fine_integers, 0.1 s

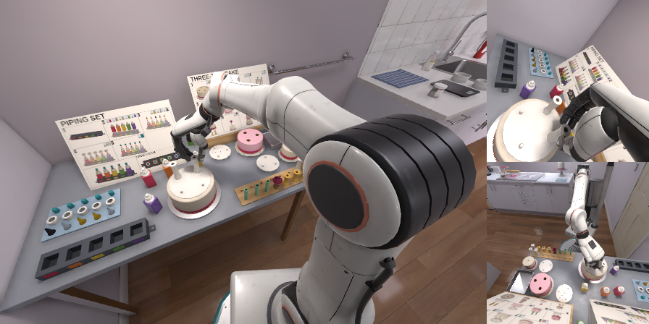R 523 313 983, 1 0 -100, 31 95 0, 21, tips 20 44 176, 34 86 177, 9 87 178, -14 61 79, -31 60 72. Base. Camera 22 154 1459, 70 -3 -72, -5 -100 0
52263,31330,98329,4937,30939,32,2131,2047,4381,17639,3361,8578,17733,886,8706,17799,-1415,6147,7910,-3129,5972,7189,0,0,0

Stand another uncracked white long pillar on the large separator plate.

52228,31328,98292,4939,30934,42,2371,2048,4238,17639,3358,8829,17732,887,8898,17798,-1436,6188,7880,-3071,5968,7189,-11,4,0
